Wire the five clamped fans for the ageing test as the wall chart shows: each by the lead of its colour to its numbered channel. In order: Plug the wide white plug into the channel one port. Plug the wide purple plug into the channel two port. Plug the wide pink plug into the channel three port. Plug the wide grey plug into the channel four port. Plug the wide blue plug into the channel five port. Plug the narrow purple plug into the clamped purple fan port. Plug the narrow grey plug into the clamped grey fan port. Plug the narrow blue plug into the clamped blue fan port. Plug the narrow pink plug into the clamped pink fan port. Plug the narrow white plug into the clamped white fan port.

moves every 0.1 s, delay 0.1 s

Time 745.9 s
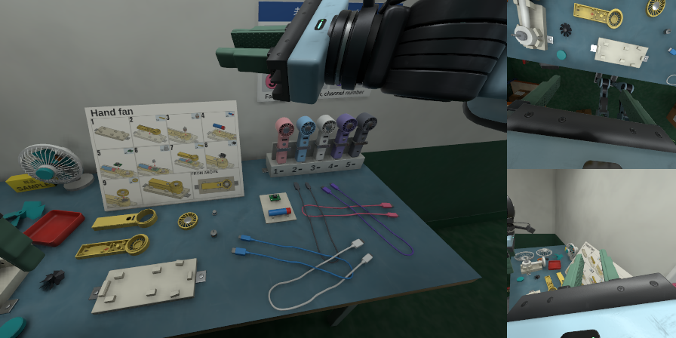C537 R492507325415506552546463581030e614510278 L420554277500600499600500510110e361524232

R524559525459529505500e492499506
R529562522461531504500e492500506
R533562517464532504500e493501506
R536561512468532504500e493503506
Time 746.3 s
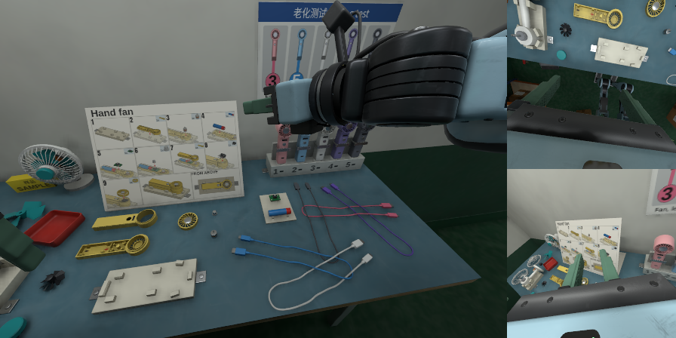C537 R502531335440538570579514560030e611510280 L420554277500600499600500510110e361524232

R537557506472533503500e494503506
R539554500475533501500e493503506
R539548495478533499500e493502506
R539543491481532498500e494503506
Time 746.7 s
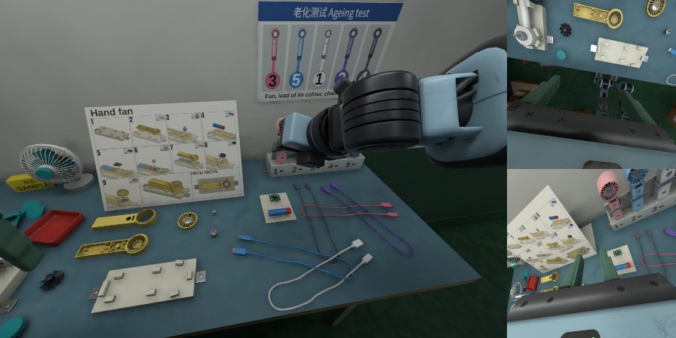C537 R518556338472566569594534506030e609511283 L420554277500600499600500510110e361523232

R538539488484531497500e494504506
R537534486487530496500e494502505
R536529484489529495500
R534523483491527494500
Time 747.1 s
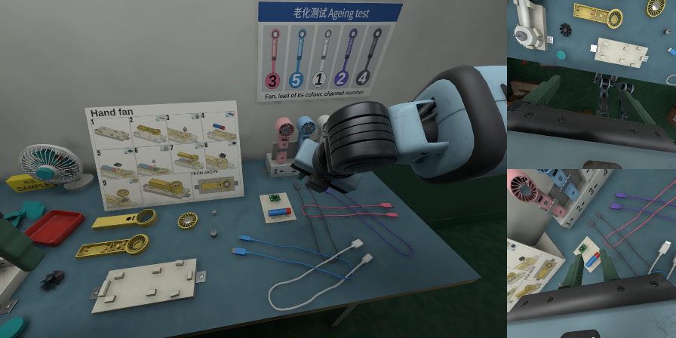C537 R535573333505582557586526455030e607513285 L420554277500600499600500510110e361524232

R532519483492525494500
R529516483494523493500
R526512483496520492500
R523509484497518492500
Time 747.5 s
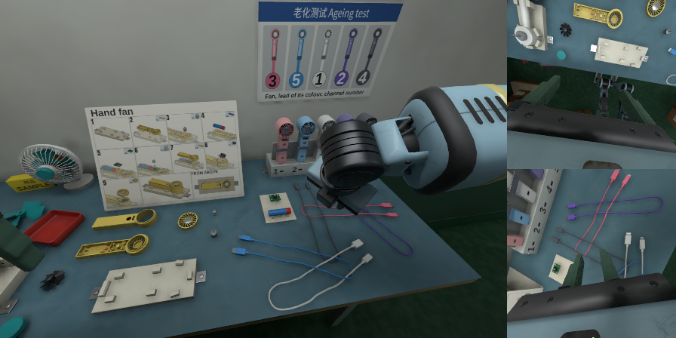C537 R549581326531586540564513424030e605515287 L420554277500600499600500510110e361524232

R521507485497516493500
R519505487498514494500
R516503489499512494500
R513502490499510494500
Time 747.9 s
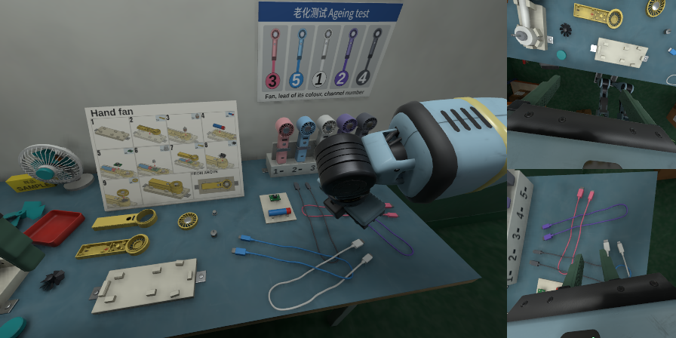C537 R558584319548583528545504411030e604516288 L420554277500600499600500510110e361524232

R510501492499508495500
R508501494500506496500
R505501496500504497500
R503500497
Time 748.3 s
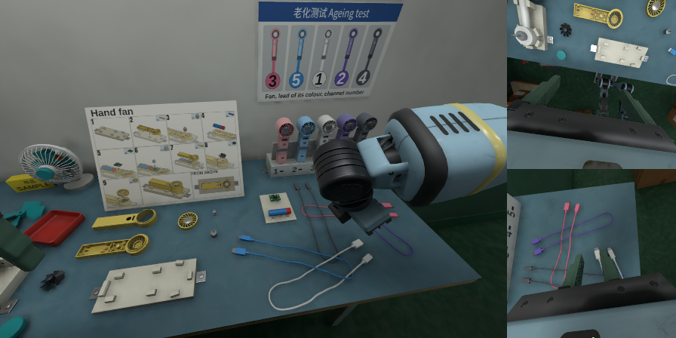C537 R563585316557580521533501406030e603516288 L420554277500600499600500510110e361524232

R501500499500501500500
R500500500500501500500
hold
R500500500
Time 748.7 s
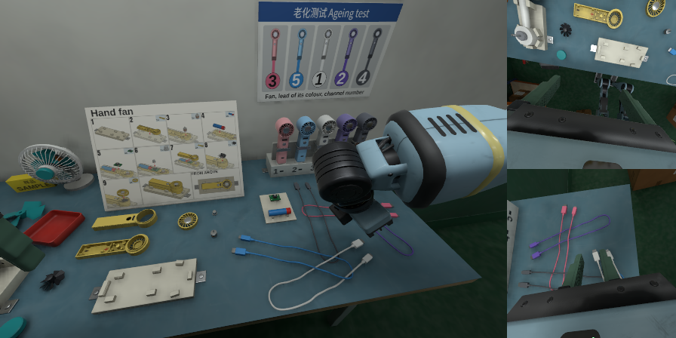C537 R564585315558579519531500405030e603517289 L420554277500600499600500510110e361524232

R501501500
R502508500500498500500
R503516501500497500500
R504522501500496500500e502509502
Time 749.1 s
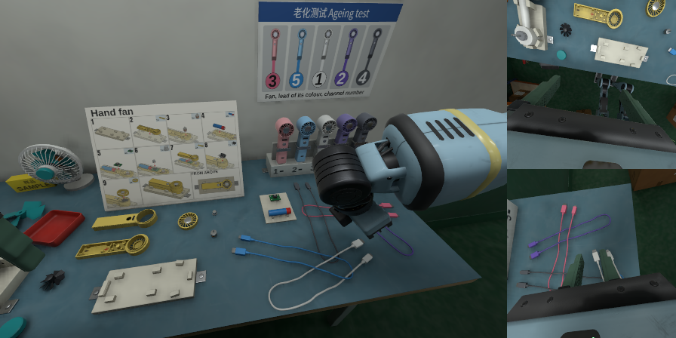C537 R564587315558579520533500405030e603517289 L420554277500600499600500510110e361524232

R505525501500495500500e502509502
R506526501500495500500
R505526501500495500500
R504526501500496500500
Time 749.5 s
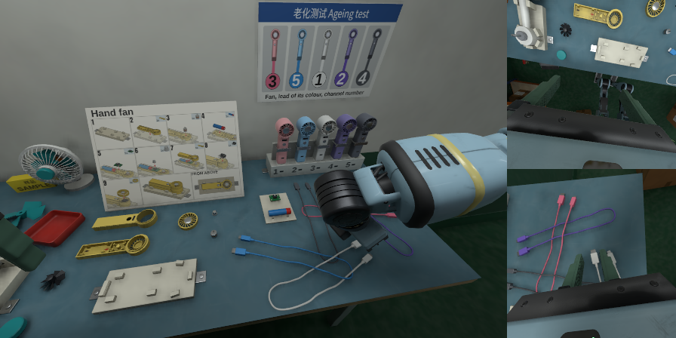C537 R566598316557579524539500408030e604522290 L420554277500600499600500510110e361524232

R502524501500497500500
R501520500
R500515500
R500508500
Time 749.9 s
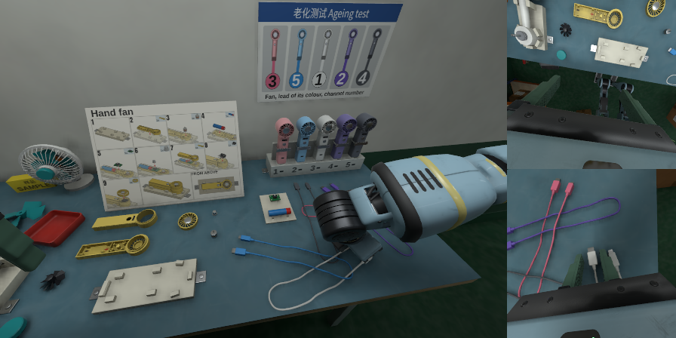C537 R567608316556579526542500409030e604528291 L420554277500600499600500510110e361524232

hold
R500501500500500501500
hold
R500501500500500501470
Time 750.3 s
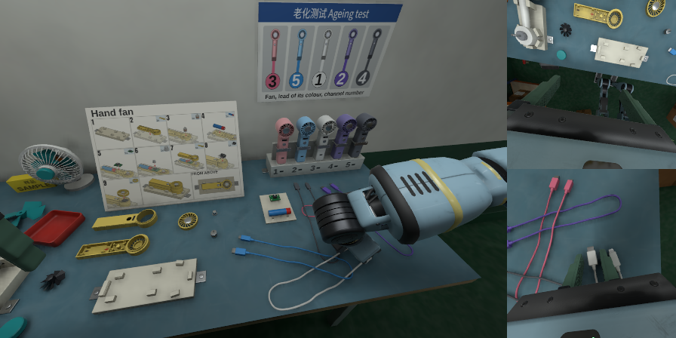C537 R567609316556579526542500409030e604529292 L420554277500600499600500510110e361524232

R500501500500500500500
hold
R500501501
R501500501
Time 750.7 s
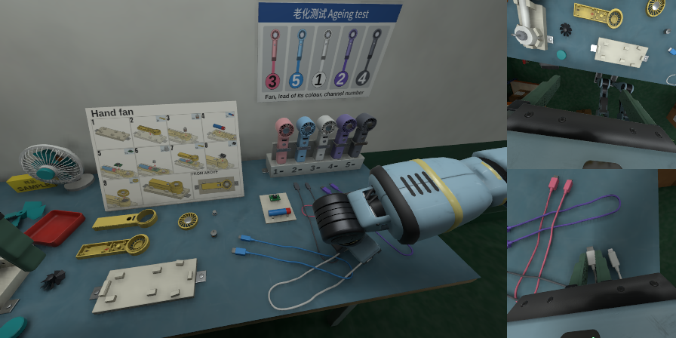C537 R567609316556579526542500409015e604529292 L420554277500600499600500510110e361524232

R501492502500499501500e502493497
R503482505500497500500e505486494
R508472514500492500500e514481487
R514468525501486500500e522483481
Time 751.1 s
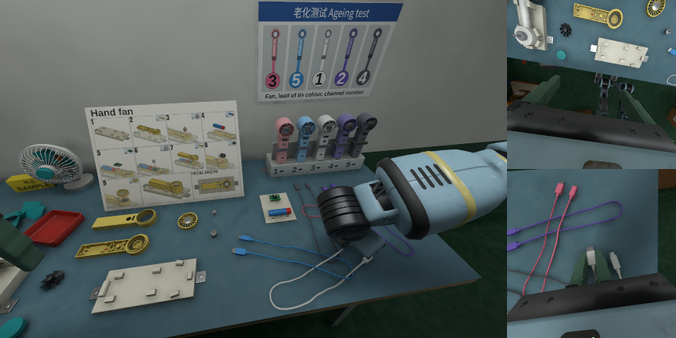C537 R568603317555579528546500411015e605526290 L420554277500600499600500510110e361523232

R520469534501481499500e531491476
R523473540501478499500e534501474
R518478543502475499500e529508477
R510480544502473499500e525510480
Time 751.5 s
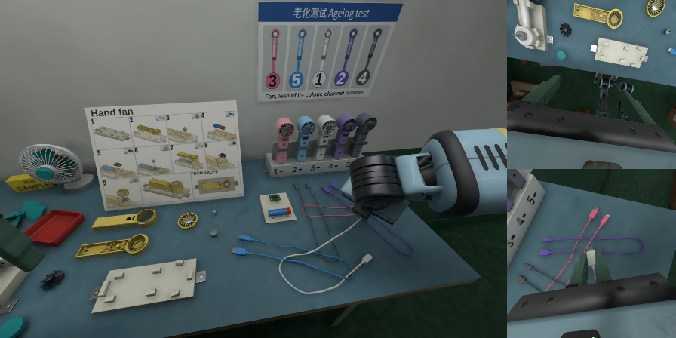C537 R577591332545578543569500427015e617522281 L420554277500600499600500510110e361524232

R495486542502472499500e511507491
R478492539502473499500e499501502
R462498533502474499500e486498513
R452504526501477500500e479499519
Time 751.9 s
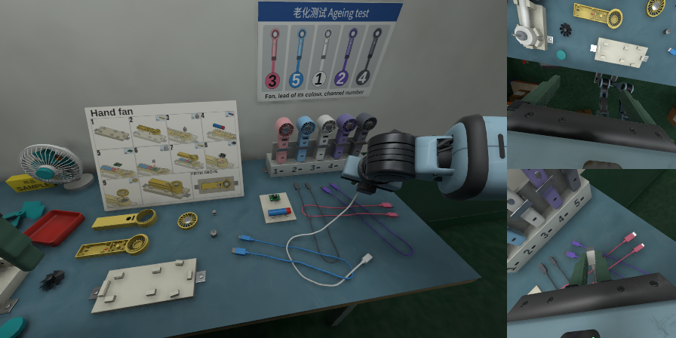C537 R572586350526577559592500460015e622525277 L420554277500600499600500510110e361524232

R447508520501480500500e475501522
R445509517501482500500e472503523
R445510515501483501500e470503522
R446513515500484501500e469505521
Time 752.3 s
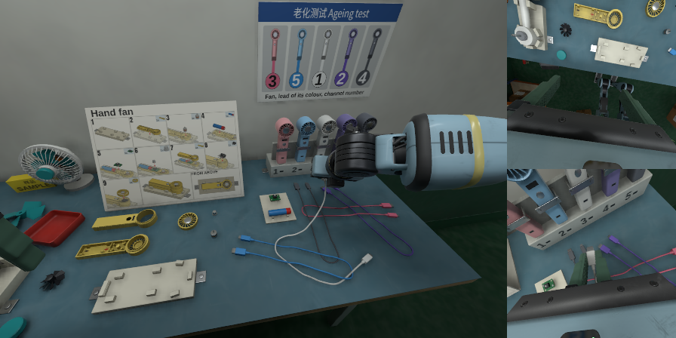C537 R550589359508576564599499488015e612525285 L420554277500600499600500510110e361523232

R449516516500485500500e468507520
R454518517501485500500
R468522519501489501500
R483524519500493501500
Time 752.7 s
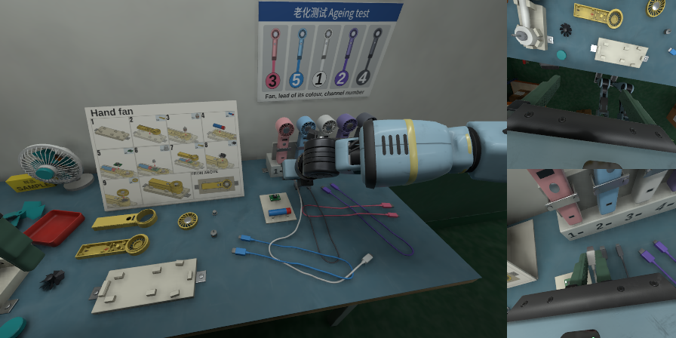C537 R530595366494576565600499510015e599528294 L420554277500600499600500510110e361523232

R492519518500496500500
R496511515
R498504509
R499501503
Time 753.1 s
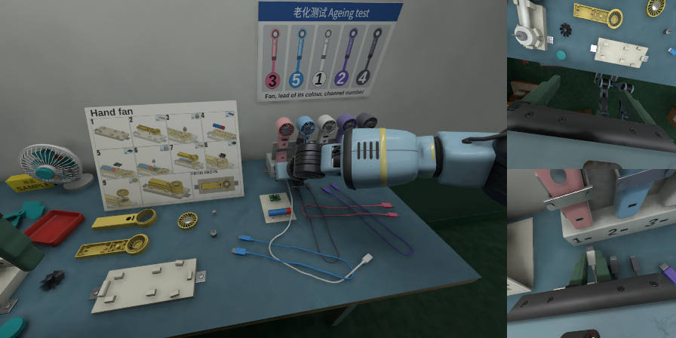C537 R527602373491576565599499514015e593533297 L420554277500600499600500510110e361523232

hold
hold
R500501501
R500501503
R499502505
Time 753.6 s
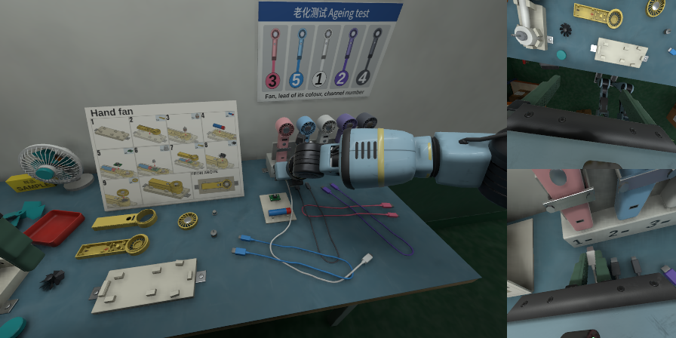C537 R527602374491576565599500514015e592534298 L420554277500600499600500510110e361524232

R499501506e494498502
R499501505
R499499506
R499500505
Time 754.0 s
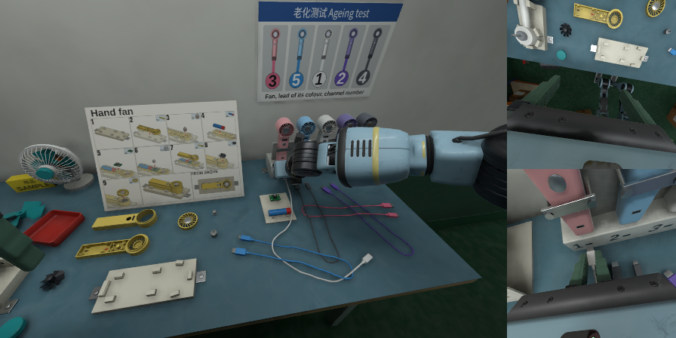C537 R527603376491576565599500514015e591534298 L420554277500600499600500510110e361524232

R499500506
R499500506
R499499506
R499499507
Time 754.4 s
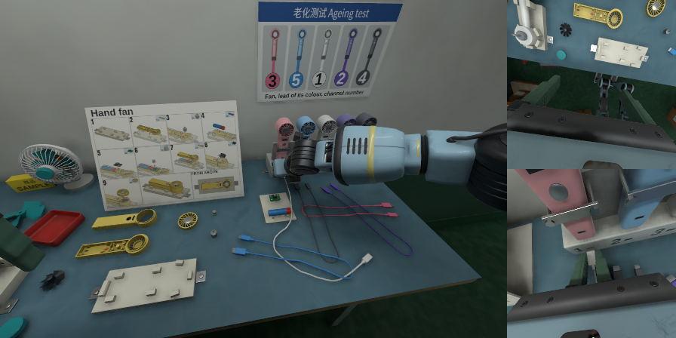C537 R526603378491576564599500514015e589534299 L420554277500600499600500510110e361524232

R499499509
R499499510
R499500512
R499499510
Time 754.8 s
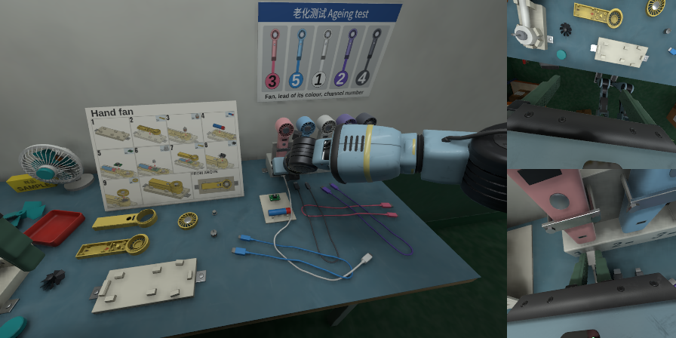C537 R526603380491577564599500514015e588535299 L420554277500600499600500510110e361524232

R500500501501500500500
hold
hold
hold
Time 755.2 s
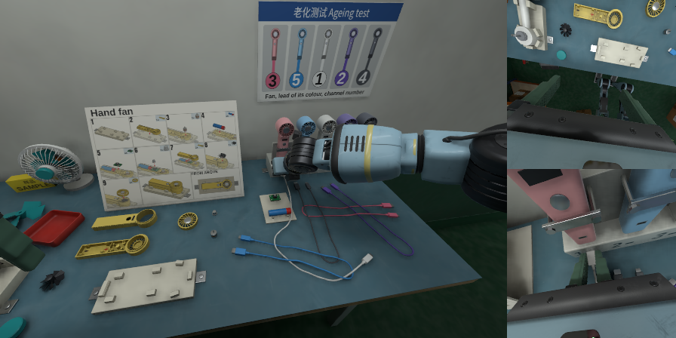C537 R526603380491576564599499514015e588535299 L420554277500600499600500510110e361524232

hold
hold
R500500500500500500500
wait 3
R500500500500500500515
hold
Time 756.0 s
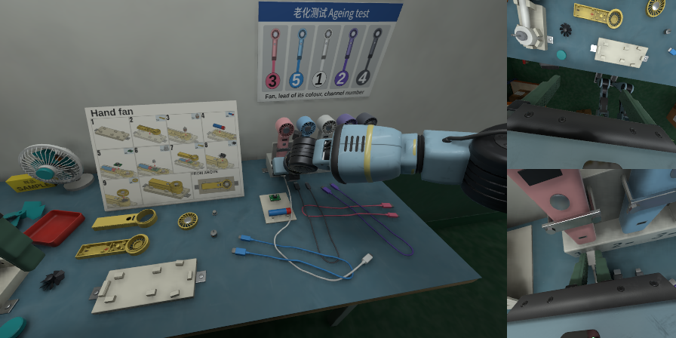C537 R526603380491576564599499514015e588535299 L420554277500600499600500510110e361524232

hold
hold
R500499499
R501492494501499501500
R504483487501498501500
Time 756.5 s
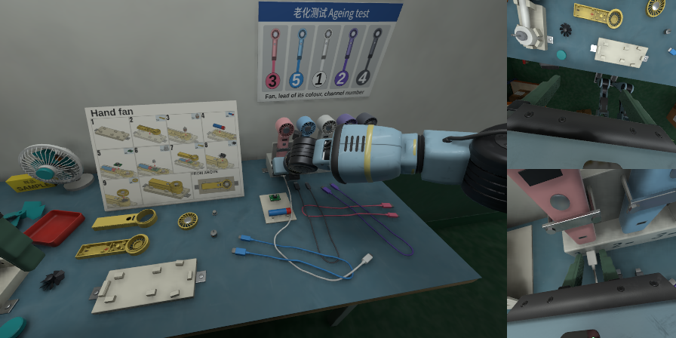C537 R526603380491576564599499514030e588535299 L420554277500600499600500510110e361524232

R511476480500497500500
R519474476500494500500
R531479478499490500500e541485478
R541486483498487500500e545490473
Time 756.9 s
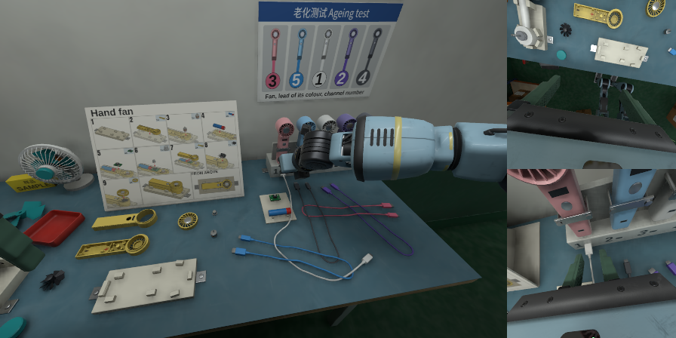C537 R531594372487576564598500519030e598530294 L420554277500600499600500510110e361524232

R547492487498486499500e545496470
R548496489499486499500e542502469
R546498490499486500500e536503470
R543504491499487500500
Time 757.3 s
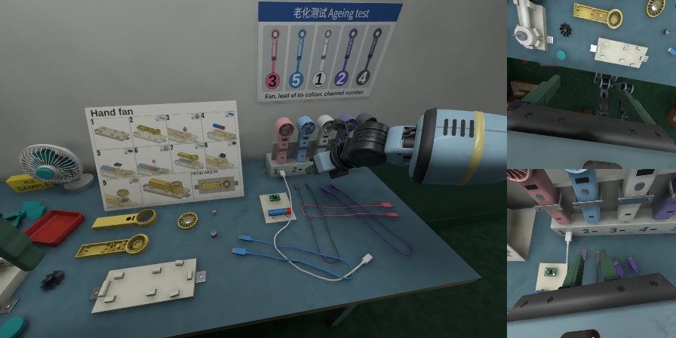C537 R549589366476577559592500538030e617527282 L420554277500600499600500510110e361524232

R533511493499489499500
R522519495499491499500
R511520498
R504516500500498499500
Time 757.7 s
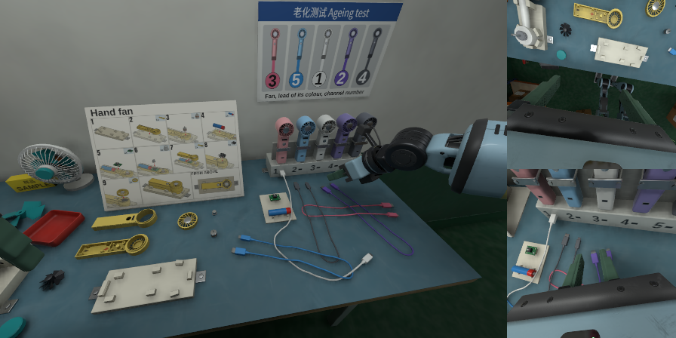C537 R563594362467579552585500553030e627531273 L420554277500600499600500510110e361523232

R500508500
R500503500500499500500
hold
R500500500
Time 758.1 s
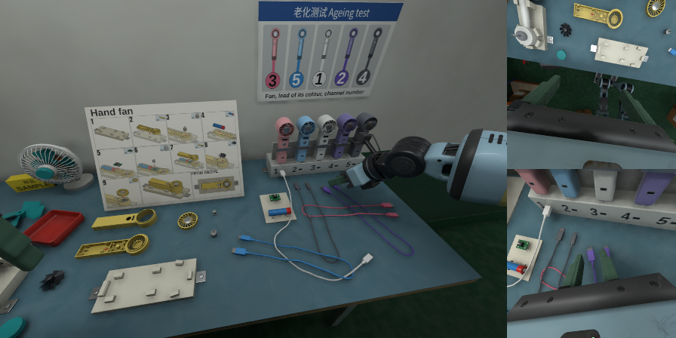C537 R565598362466579551583500555030e627533273 L420554277500600499600500510110e361523232

hold
hold
hold
R499499500
hold
